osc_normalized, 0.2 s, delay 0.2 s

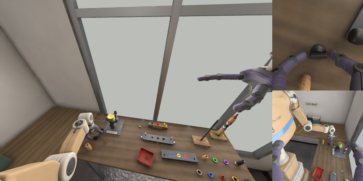R 375 -173 580, -23 92 -31, 97 24 -1, 126, tips 0 -74 146, 0 74 147. L 395 416 21, 0 0 -100, 46 -89 0, 43, tips 0 31 146, 0 -29 146. Base. Camera 102 18 739, 79 18 -58, 22 -98 0

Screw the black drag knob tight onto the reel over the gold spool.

[0.000, 0.000, 0.000, 0.000, 0.000, 0.000, -1.00, 0.000, 0.000, 0.000, 0.000, 0.000, 0.000, 0.007, -0.001, 0.004, 0.000, 0.000, 0.000, 0.44, 0.000, 0.007, 0.000, 0.000, 0.000, 0.000, 0.000, 0.000, 0.000]
